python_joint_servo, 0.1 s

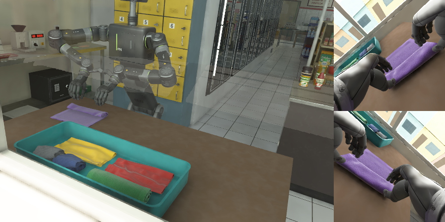R joints 83 36 -117 122 12 -65 103, 430 -70 876, 19 10 -98, 96 21 21, 28, tips 15 26 124, 21 69 125, 4 69 125, -12 70 122, -28 72 109. L joints 58 39 -90 124 8 -79 89, 418 79 876, 21 -8 -98, -97 7 -21, 28, tips 15 -26 124, 21 -68 125, 4 -69 125, -13 -70 122, -28 -72 109. Torso joints 333. Base. Camera 1576 1057 1463, -84 -39 -38, -46 89 9
right.servo_j([1.450, 0.635, -2.040, 2.128, 0.217, -1.139, 1.806])
right.gripper.move(0.028)
right.move_thumb(0.015, 0.026, 0.124)
right.move_index(0.021, 0.069, 0.125)
right.move_middle(0.004, 0.069, 0.125)
right.move_ring(-0.012, 0.070, 0.122)
right.move_little(-0.028, 0.072, 0.109)
left.servo_j([1.004, 0.687, -1.565, 2.172, 0.137, -1.383, 1.545])
left.gripper.move(0.028)
left.move_thumb(0.015, -0.026, 0.124)
left.move_index(0.021, -0.068, 0.125)
left.move_middle(0.004, -0.069, 0.125)
left.move_ring(-0.013, -0.070, 0.122)
left.move_little(-0.028, -0.072, 0.109)
torso.move(0.333)
base.move(0.000, 0.000, 0.000)

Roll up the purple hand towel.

right.servo_j([1.409, 0.638, -2.047, 2.098, 0.143, -1.117, 1.821])
right.gripper.move(0.029)
right.move_thumb(0.015, 0.024, 0.125)
left.servo_j([0.974, 0.673, -1.583, 2.149, 0.071, -1.378, 1.559])
left.move_thumb(0.015, -0.025, 0.125)
left.move_index(0.021, -0.069, 0.126)
left.move_ring(-0.012, -0.070, 0.122)
